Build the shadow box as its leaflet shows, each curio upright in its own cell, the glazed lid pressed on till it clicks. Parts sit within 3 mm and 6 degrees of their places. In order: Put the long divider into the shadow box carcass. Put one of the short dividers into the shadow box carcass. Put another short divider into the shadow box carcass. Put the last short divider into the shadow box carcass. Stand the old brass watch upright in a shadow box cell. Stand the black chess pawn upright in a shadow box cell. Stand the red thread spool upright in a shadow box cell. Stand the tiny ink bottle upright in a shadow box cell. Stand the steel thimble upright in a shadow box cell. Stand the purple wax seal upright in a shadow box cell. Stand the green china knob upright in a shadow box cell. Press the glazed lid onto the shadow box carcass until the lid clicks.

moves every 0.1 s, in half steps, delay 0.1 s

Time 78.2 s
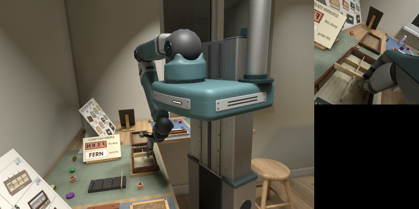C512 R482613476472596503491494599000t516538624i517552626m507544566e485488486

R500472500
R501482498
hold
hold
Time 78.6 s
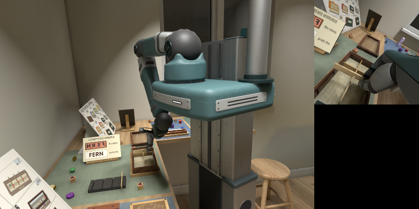C512 R482609476472596504491494599000t516538624i517552626m507544566e485484486

hold
R496504500493502502500
R491510501487504501500
R493516502489504500500
R496520500494502500500
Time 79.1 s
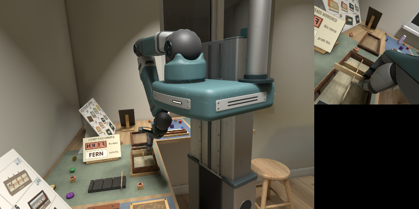C512 R481610476471596499493499600000t516538624i517552626m507544566e485482485

R498514499
hold
hold
R502502501
R502506501
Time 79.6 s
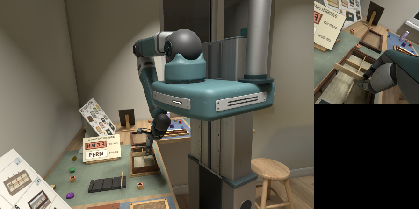C512 R481612476471596497493501600000t516538624i517552626m507544566e484484485

R503514499
R501520498
R501522498
R500520500
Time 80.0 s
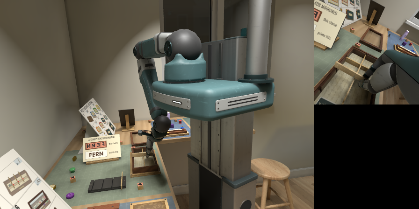C512 R481616476471596497493501600000t516538624i517552626m507544566e484488485

R500514500
hold
hold
hold
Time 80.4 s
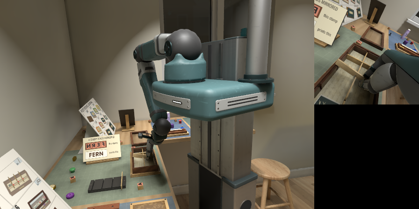C512 R481618476471596497493501600000t516538624i517552626m507544566e484489485

R500490500
R500480500
R500476500
R502476501
R500476500
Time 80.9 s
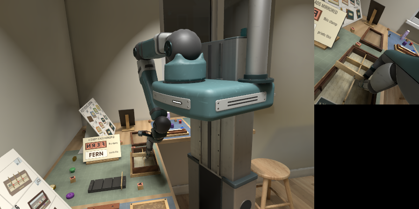C512 R481614476471596497493501600000t516538624i517552626m507544566e485485485

R500478500
R500486500
hold
hold
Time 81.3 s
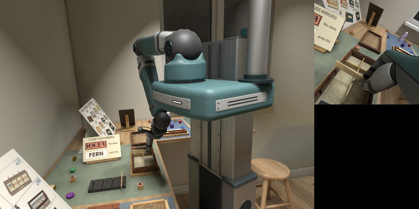C512 R481610476471596497493501600000t516538624i517552626m507544566e485482485

hold
B501500496
B505500483
B511500465
B516499449
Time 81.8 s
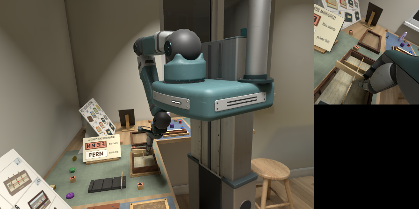C512 R482610477471596498496501600000t516538624i517552626m507544566e486482486

B520499438
R500500500 B521499433
R502500501 B521499434
B519499440
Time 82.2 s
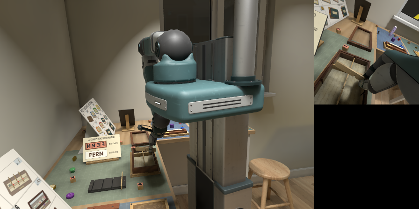C512 R486610482472596503514501599000t516538624i517552626m507544566e493482491

B515499451
B510500468
R500500500 B504500486
hold
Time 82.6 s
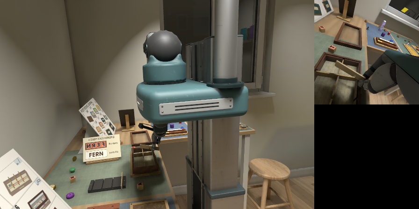C512 R490610485472596507527501596000t516538624i517552626m507544566e496482493

hold
hold
hold
R494498493501494498500
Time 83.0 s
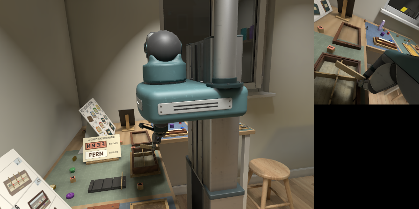C512 R490610485472596507526501596000t516538624i517552626m507544566e496482493

R488494487500488496500
R481494477499480491500
R476496473500474489500
R473498470501472487500
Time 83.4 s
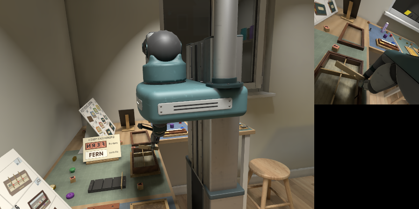C512 R487610482476597504516500599000t516538624i517552626m507544566e491481492

R476498473501472487500
R478500479500474489500
R481504484499480491500
R487512490498488495500
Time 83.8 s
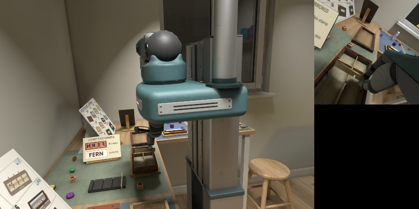C512 R483610477484599501498499600000t516538624i517552626m507544566e485482491

R493518497t502506499i500499499m500500501
R496514499
hold
R500500500
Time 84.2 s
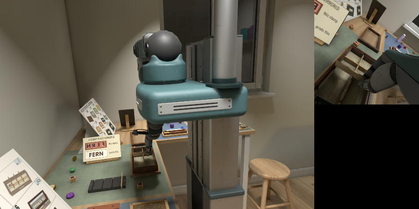C512 R481612476486599499494500600000t516538625i517552626m507544567e484484491

hold
hold
R500500500500498500500
R500498500
R499498502499498497500
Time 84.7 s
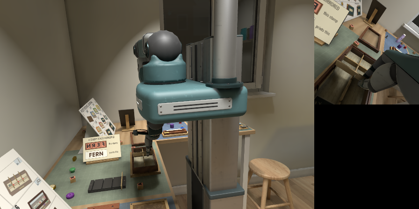C512 R481612476486599499493500600000t516538625i517552626m507544567e484484491

R499498502499498497500
hold
R498498499501498498500
R500498500499496497500
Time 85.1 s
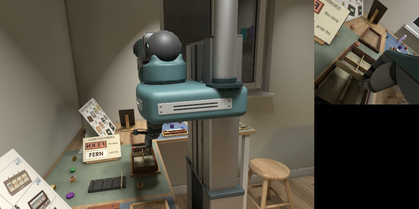C512 R481612476487599499492500600000t516538625i517552626m507544567e483483491

hold
R500506500
R500516500
R500520500
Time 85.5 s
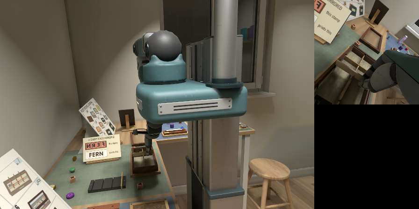C512 R481613476488599498491501600000t516538625i517552626m507544567e483484491

R500520500
R500520500
R500520500
hold
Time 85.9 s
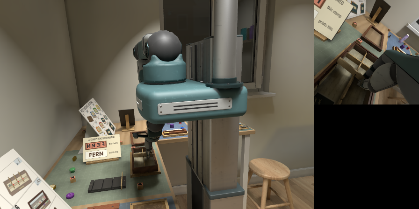C512 R481617476488599498491501600000t517538625i517552626m507544567e483488491

R500506500t500507498i500499499
Rt500508497i500498498m500500499
Rt501509497i501497498m500500498
R500500500t501510496i501495497m500500497
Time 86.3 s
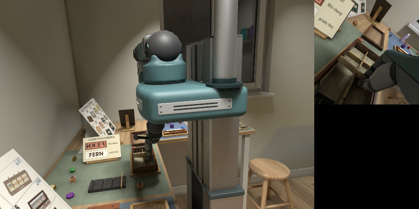C512 R481618476488599498491501600000t517538625i517552626m507544567e483489491

R500492500t500507498i500498499
R500484500t500506498i500500499m499500500
R500478500i500500499m500500501
R500478500i500500499m500500502
